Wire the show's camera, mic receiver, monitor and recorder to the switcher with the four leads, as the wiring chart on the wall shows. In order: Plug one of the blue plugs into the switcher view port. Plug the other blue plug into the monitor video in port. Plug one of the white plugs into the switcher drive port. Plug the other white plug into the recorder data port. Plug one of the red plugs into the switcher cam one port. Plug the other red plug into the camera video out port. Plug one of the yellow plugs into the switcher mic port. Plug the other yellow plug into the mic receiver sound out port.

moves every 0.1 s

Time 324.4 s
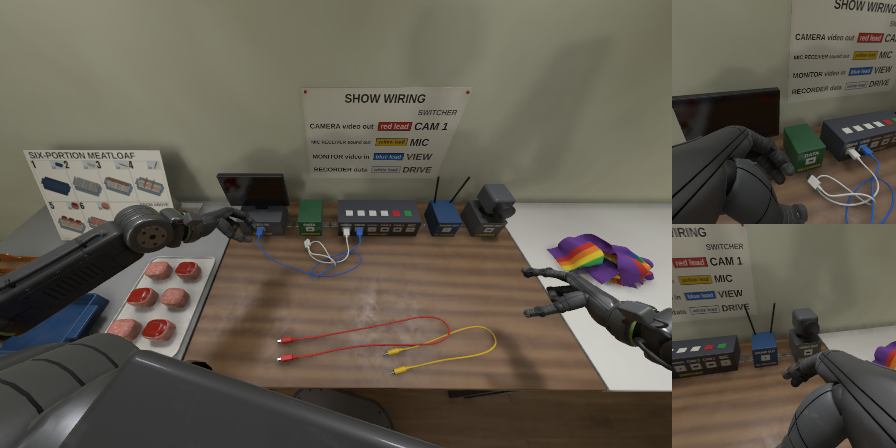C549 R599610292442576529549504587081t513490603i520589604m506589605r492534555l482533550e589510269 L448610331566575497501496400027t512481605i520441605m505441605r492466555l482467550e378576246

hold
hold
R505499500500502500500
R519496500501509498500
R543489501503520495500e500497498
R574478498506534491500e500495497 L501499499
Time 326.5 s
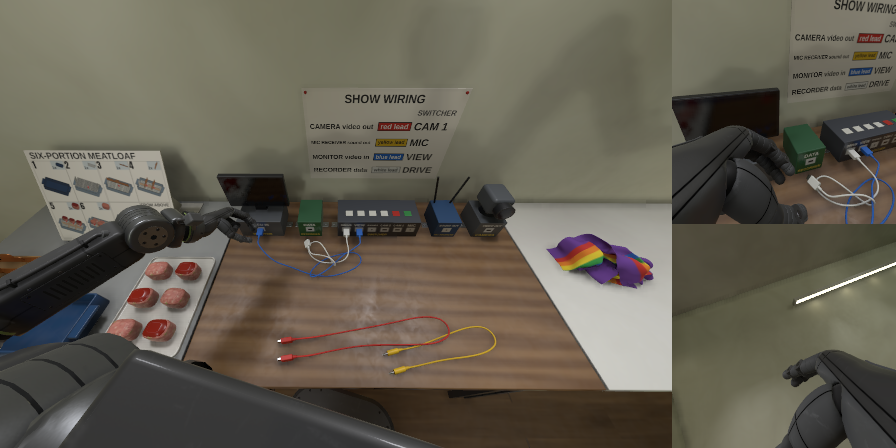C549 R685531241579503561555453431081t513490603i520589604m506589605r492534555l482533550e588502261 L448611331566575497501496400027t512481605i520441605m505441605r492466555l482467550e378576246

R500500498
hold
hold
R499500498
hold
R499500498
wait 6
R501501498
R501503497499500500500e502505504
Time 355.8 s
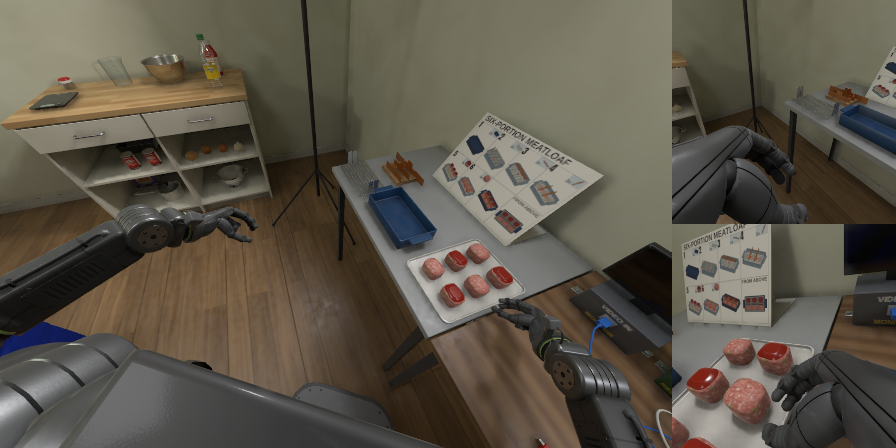C549 R599644299453565559584511554020t513523604i520556606m505556605r491533555l482533550e589615186 L448610331565576497501496400027t512481605i520441605m505441605r492466555l482467550e378576246

R336497511505454461500e461524515
R351499496498470472500e447527515
R371493489494484481500e438526516
R392482487493494486500e435522517
R413471488494500490500e437517518
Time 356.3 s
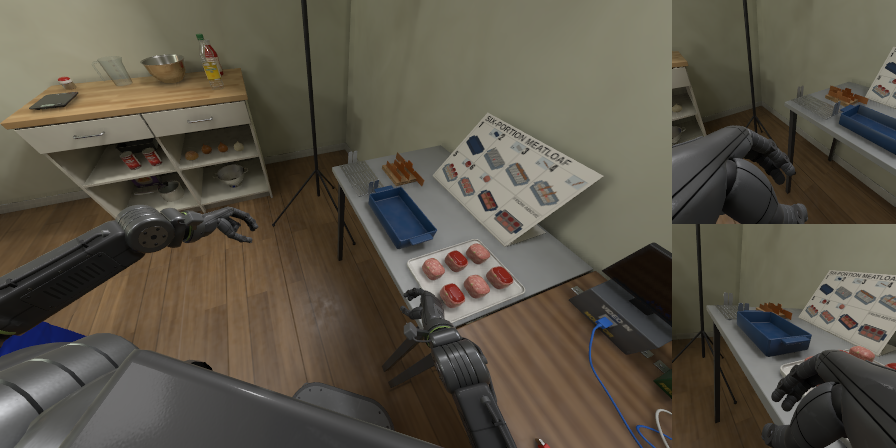C549 R543643300463584540553484583020t513523604i520556606m505556605r491533555l482533550e569626192 L448611331566575497501496400027t512481605i520441605m505441605r492466555l482467550e378576246

R432464489496504493500e443512517
R450462490498505496500e452507516
R465465491499505498500e463504513
R477474493500504499500e474502509
R487484495
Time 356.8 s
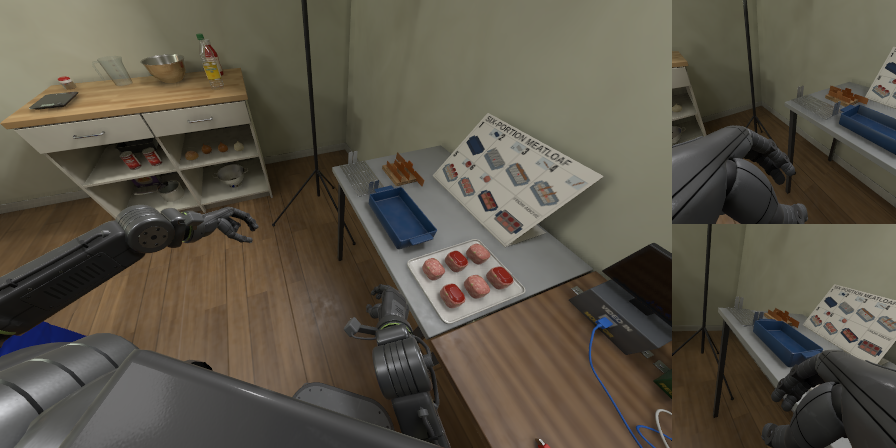C549 R523631296472588538556483581020t513523604i520556606m505556605r491533555l482533550e551629197 L449611331566575497501496400027t512481605i520441605m505441605r492466555l482467550e378576246

hold
hold
hold
hold
B500499499
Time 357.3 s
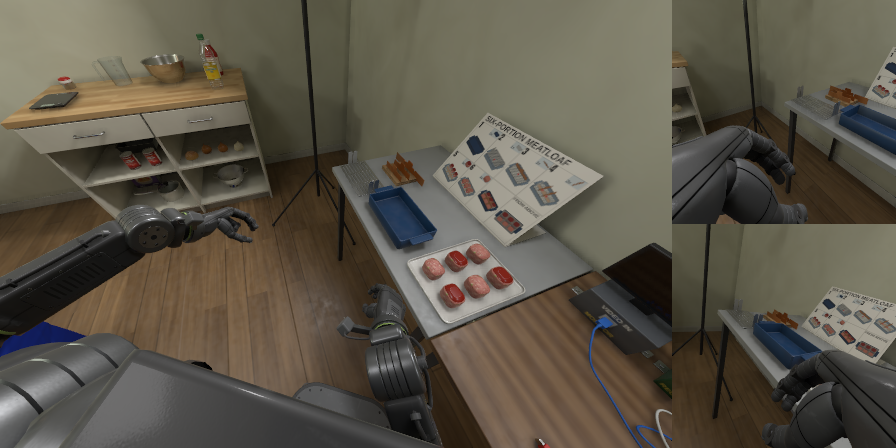C549 R521629296472588539557483580020t513523604i520556606m505556605r491533555l482533550e549629198 L449611331566575497501496400027t512481605i520441605m505441605r492466555l482467550e378576246

R501499499 B497494493
B493484481
R503499498 B487472467
B481462454
B477453444
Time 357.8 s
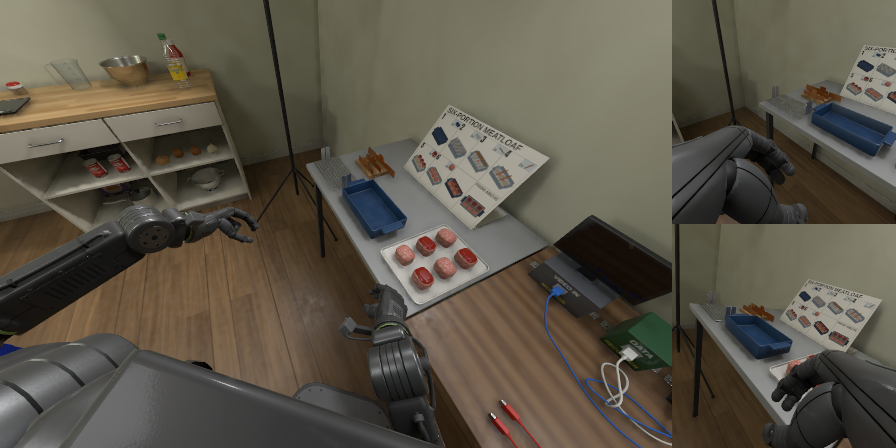C549 R522629295472588539557483580020t513523604i520556606m505556605r491533555l482533550e548629199 L449611330566575497501496400027t512481605i520441605m505441605r492466555l482467550e376576245

B474447436
B471443431
B470442429
B471443431
B473447436
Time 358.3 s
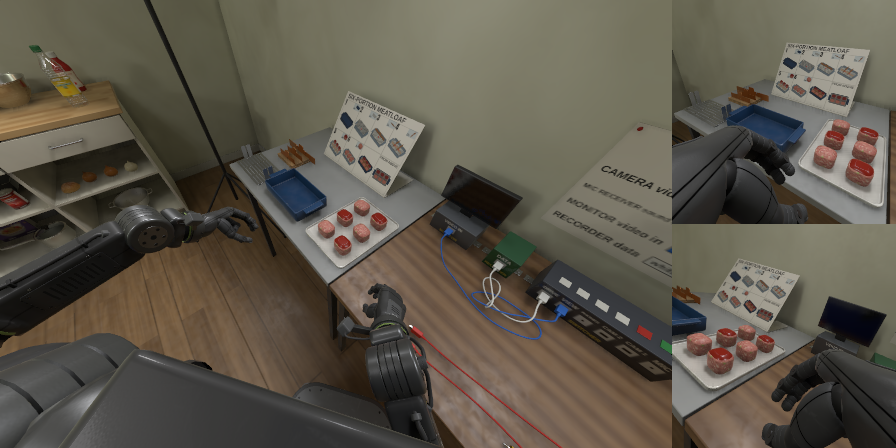C549 R521629296472588539557483580020t513523604i520556606m505556605r491533555l482533550e548629198 L448610331566575497501496400027t512481605i520441605m505441605r492466555l482467550e378576246

B476453443
B481461453
B486471465
B492482479
hold
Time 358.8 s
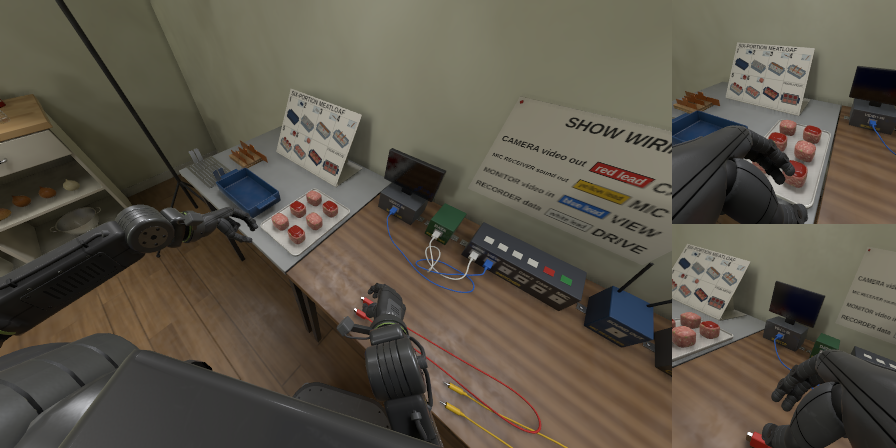C549 R521629296471588539557483580020t513523604i520556606m505556605r491533555l482533550e547629199 L448610331565576498501496400027t512481605i520441605m505441605r492466555l482467550e376576247

hold
hold
hold
hold
hold
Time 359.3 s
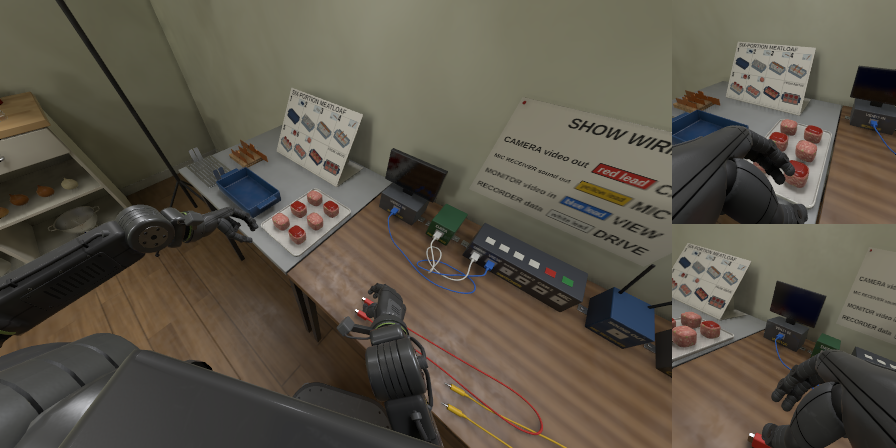C549 R521629296472588539557483580020t513523604i520556606m505556605r491533555l482533550e549629198 L449611331566575497501496400027t512481605i520441605m505441605r492466555l482467550e378576246

hold
hold
R500512497t500498500i500501500m500501500
R500524494t500496500i500503500m500503500
R500534492
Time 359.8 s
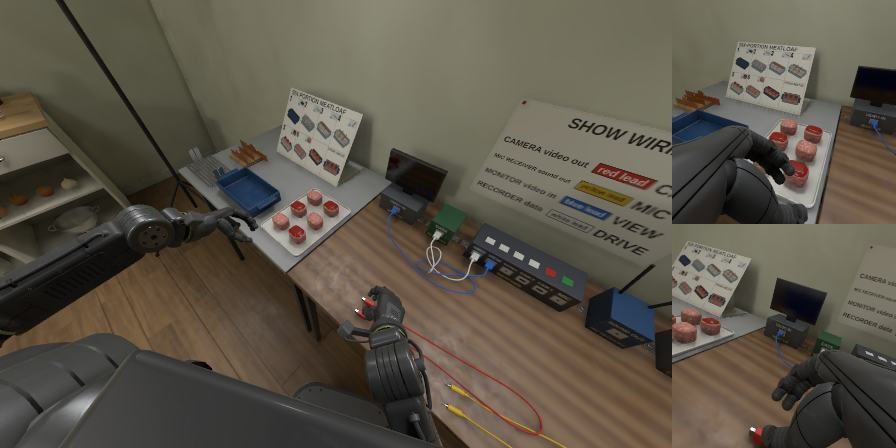C549 R521633295472588539557483580025t513521604i520558606m505558605r491533555l482533550e550628196 L449611331566575497501496400027t512481605i520441605m505441605r492466555l482467550e378576246

R500537491e514495483
R499535492e519497489
R500530492e523498495
R500521495e518499499
R501511497e511500501
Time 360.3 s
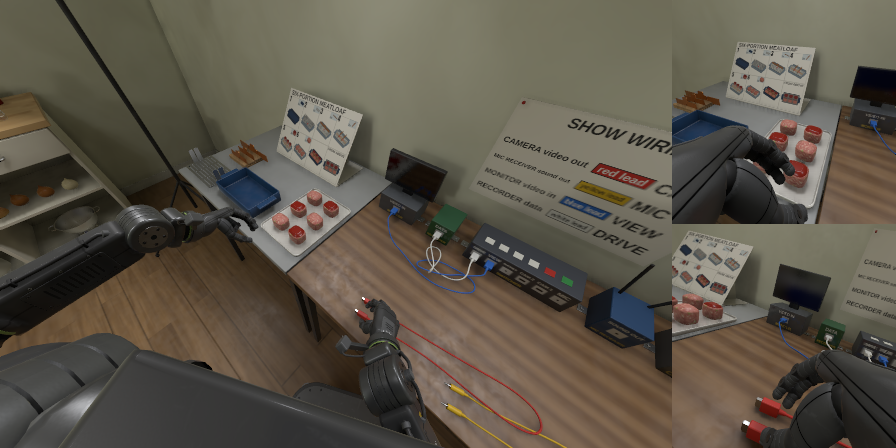C549 R521645293472588539557482580027t513519604i520559606m505559605r491533555l482533550e557627192 L449611331566575497501496400027t512481605i520441605m505441605r492466555l482467550e378576246

hold
hold
hold
hold
R501508505500499500500
R501516511500498500500e510504513
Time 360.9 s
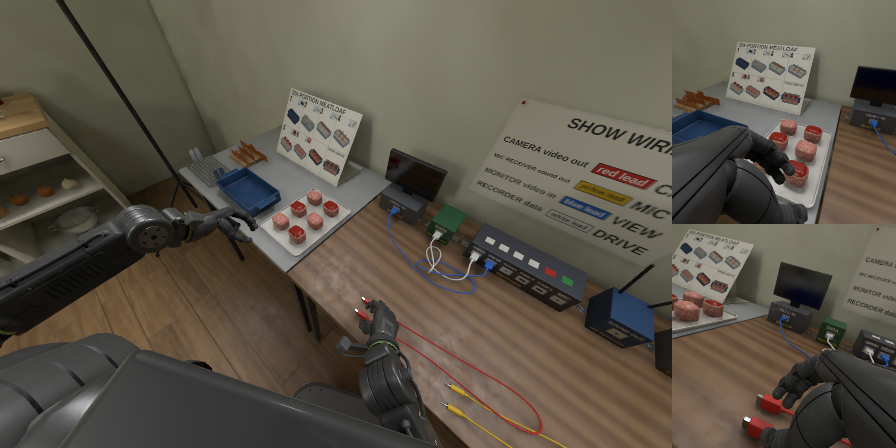C549 R521646293472588539557483580027t513519604i520559606m505559605r491533555l482533550e558627193 L449611331566575497501496400027t512481605i520441605m505441605r492466555l482467550e378576246

R501525512500497500500e513504515
R502529510500497500500
R502528505
R501523502
R501515500
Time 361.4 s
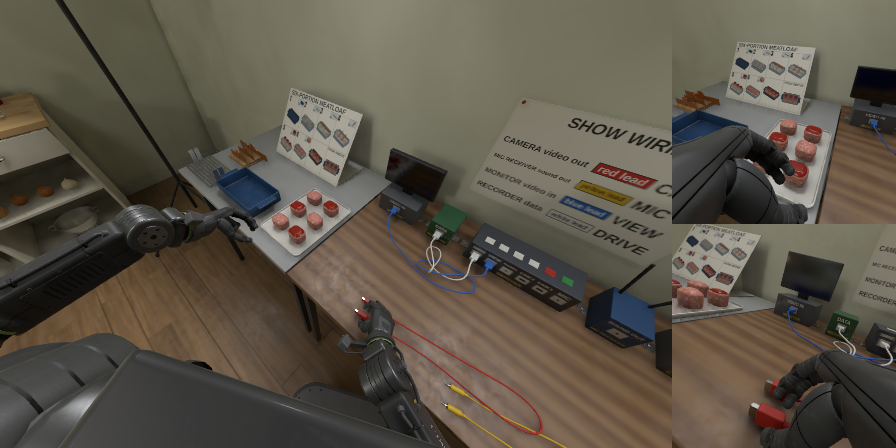C549 R521656296471588538554483582027t513519604i520559606m505559605r491533555l482533550e561628196 L449610331566575497501496400027t512481605i520441605m505441605r492466555l482467550e378576246

hold
hold
hold
hold
hold
Rt499503501i500496500m500497500
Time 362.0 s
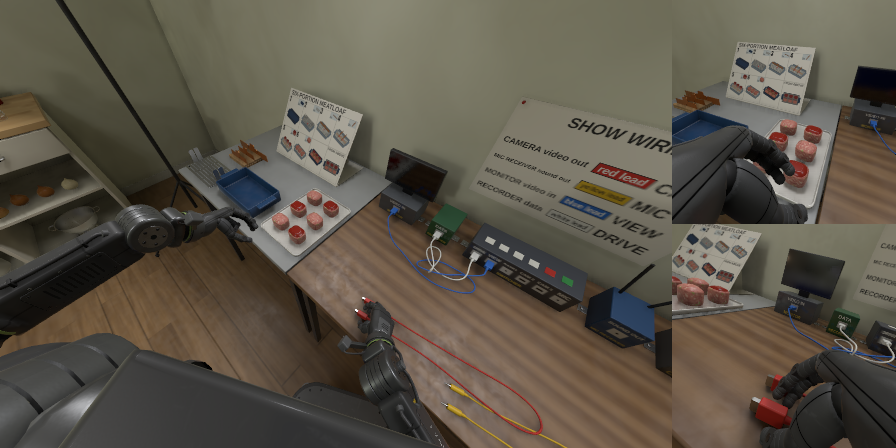C549 R521658297471588538554483582027t513519604i520559606m505559605r491533555l482533550e561628196 L449610331566575497501496400027t512481605i520441605m505441605r492466555l482467550e378576246

Rt499505500i500494500m500495500
Ri500494500m500495500
Rt500506500i500494500m500495500
Rt500504500i500494500m500495500
Rt500504500i500493500m500495500
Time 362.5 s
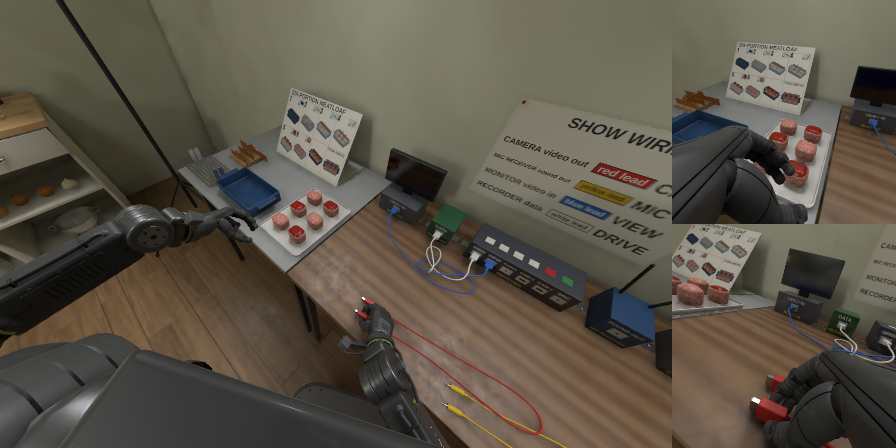C549 R521658296471588538554483582012t513526605i520550606m505551605r491533555l482533550e561628196 L449610331566575497501496400027t512481605i520441605m505441605r492466555l482467550e378576246

Rt500505500i500493500m500495500
Rt500505500i499493499m500495500
Rt500500499i499498499m500494500
R500500499t502517494i497489496m500492496r500500499l500500499
Rt504534483i495482492m499486491r500500498l500500498
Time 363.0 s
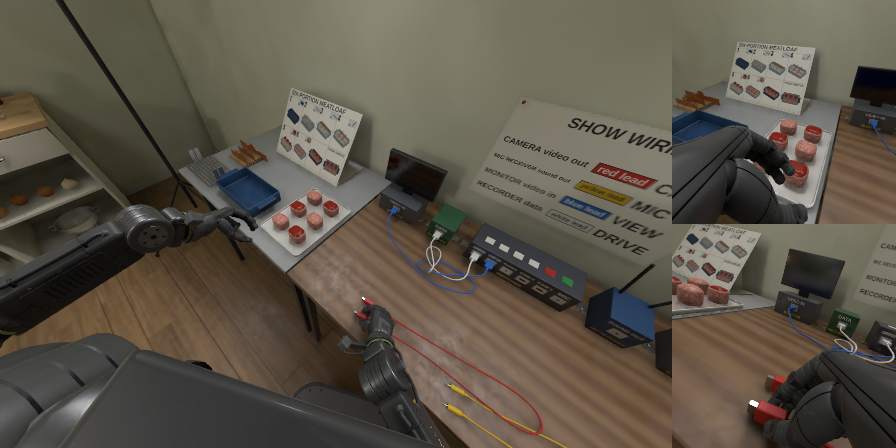C549 R521658296471588538554483582006t513527605i520546606m506546606r491533555l482533550e561628196 L449610331566575497501496400027t512481605i520441605m505441605r492466555l482467550e378576246

Rt507544471i494477487m498481486r500500497
Rt507543472l501500498
Ri492477487m499480487r500500498l501501498
Ri493476487r500500498
Rr500500498l500500498
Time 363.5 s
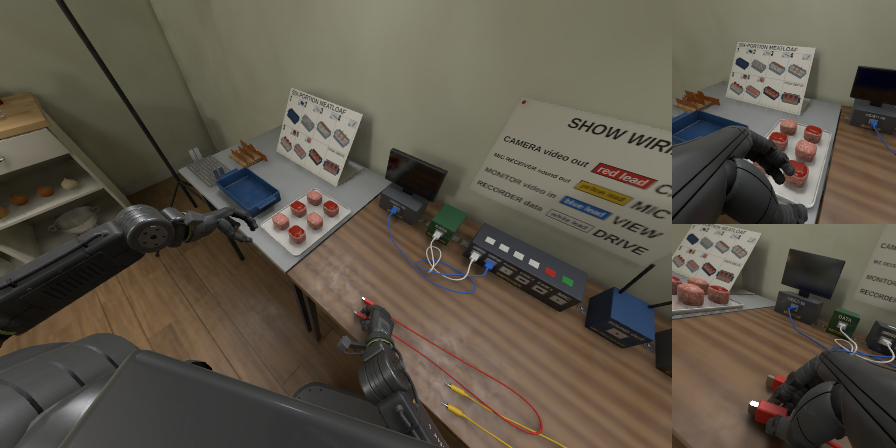C549 R521658296471588538554483582004t512529604i521545606m505547605r491533552l482534547e561628196 L449610331566575497501496400027t512481605i520441605m505441605r492466555l482467550e378576246

hold
Rr500500498l500500498
hold
Rr500501498l502497503
Rl502498503
Rl502498504
Rr500500499l502498504
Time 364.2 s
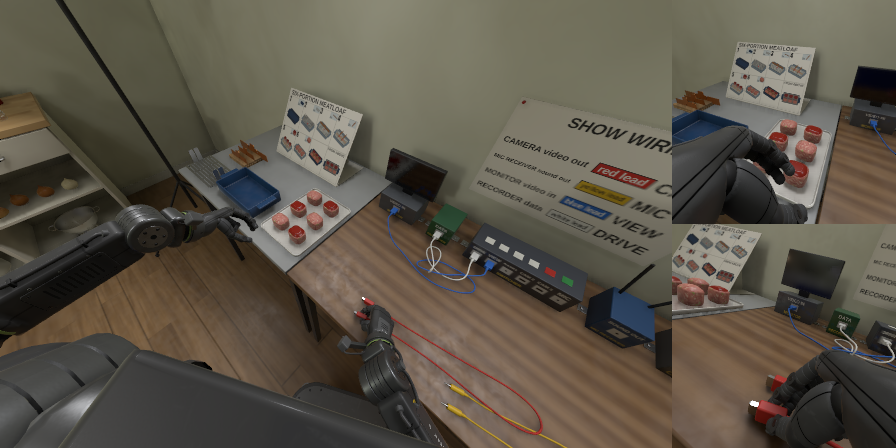C549 R521658296471588538554483582004t512529604i521545606m505547605r492534549l483531548e561628196 L449610331566575497501496400027t512481605i520441605m505441605r492466555l482467550e378576246

hold
hold
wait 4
R501485500500501502500
R503470500499503505500
R509452500498508511500e495500501
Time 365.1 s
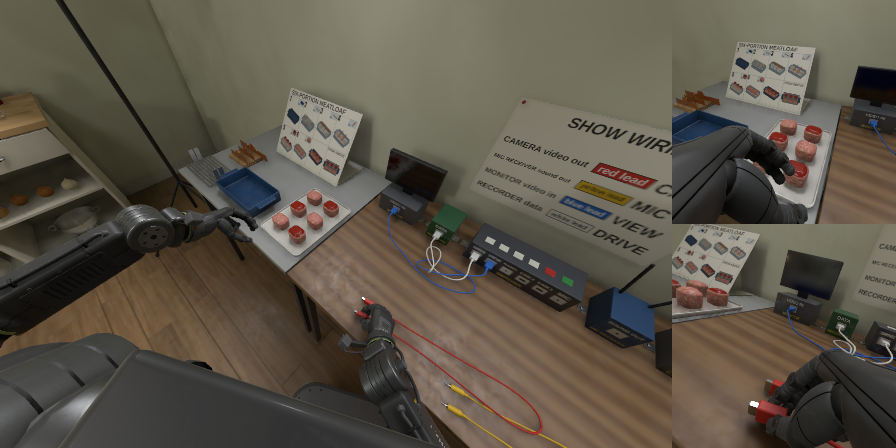C549 R521656297470588538555483582004t512529604i521545606m505547605r492534548l484529551e561628196 L449610331566575497501496400027t512481605i520441605m505441605r492466555l482467550e378576246

R518443499497512517500e495500502
R534444499497516522500
R549452499496518525500
R562466498496519527500
R570479498496520528500
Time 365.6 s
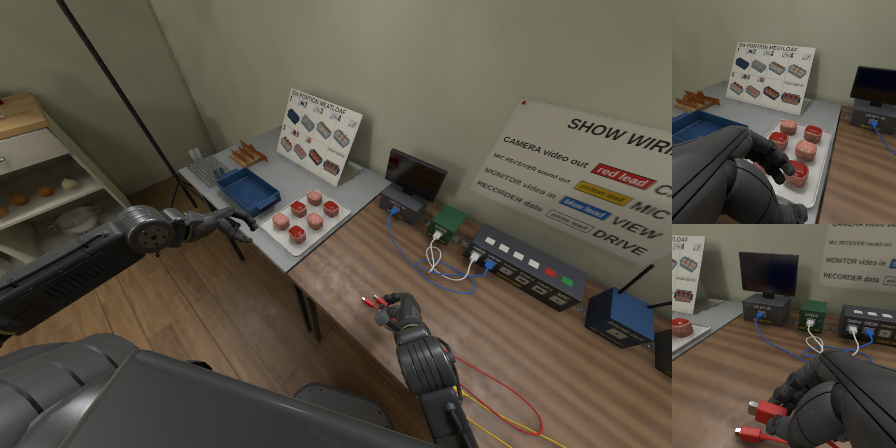C549 R534635297454579541572506569004t512529604i521545606m505547605r492534548l484529551e562628196 L449611331566575497501496400027t512481605i520441605m505441605r492466555l482467550e378576246

R575489498496522529500e524494490
R577495498495523530500
R578497498495524531500e525493493
R577498498495524532500e536488493
R577499498495524532500e550481492
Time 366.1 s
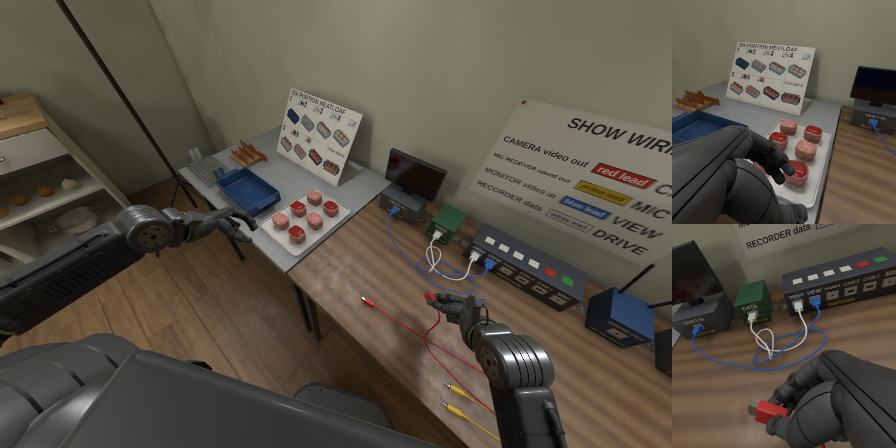C549 R562632297439559553579542544004t512529604i521545606m505547605r492534548l484529551e572625192 L448611331566575497501496400027t512481605i520441605m505441605r492466555l482467550e378576246

R577499498495524532500e557475491
R577499498495524532500e556472491
R577499498495524532500e547474494
R576498498495524532500e534481500
R575498498495524532500e530482503
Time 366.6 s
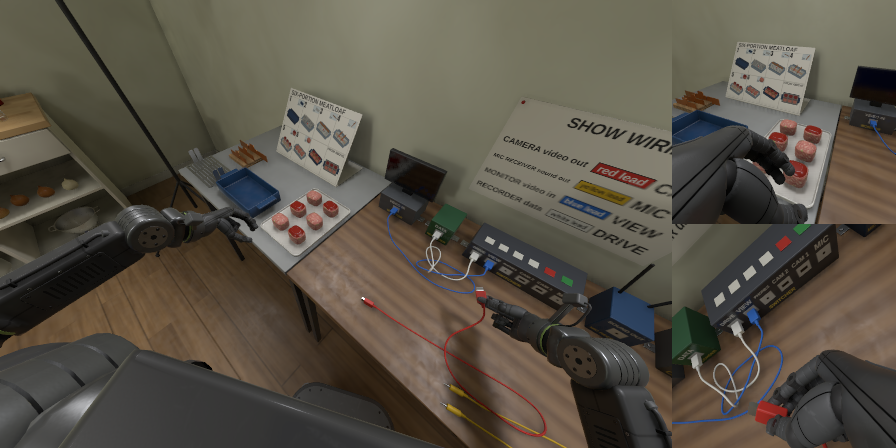C549 R592632297438536569563576516004t512529604i520545606m505547605r492534548l484529551e591616190 L448611331566575497501496400027t512481605i520441605m505441605r492466555l482467550e378576246

R575499499495524531500e528483506
R575501499495523530500e525486511
R574507499496522529500e525486513
R570515500496521528500e524487516
R558530501496520526500e515494519
